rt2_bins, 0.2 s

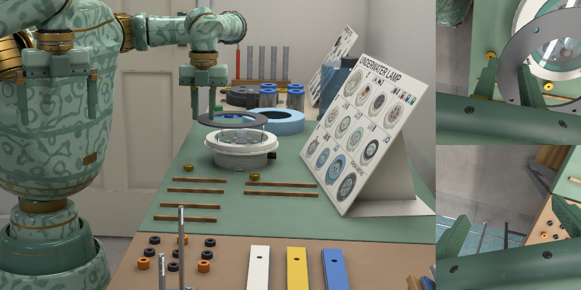R 358 -371 1038, -1 0 -100, 67 75 -1, 110. L 440 73 949, 0 -1 -100, 95 32 0, 28. Base. Camera 1089 -1316 1319, -39 88 -28, 91 40 0

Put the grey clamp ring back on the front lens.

0 128 128 128 128 128 128 0 130 156 118 128 128 128 217 128 128 128
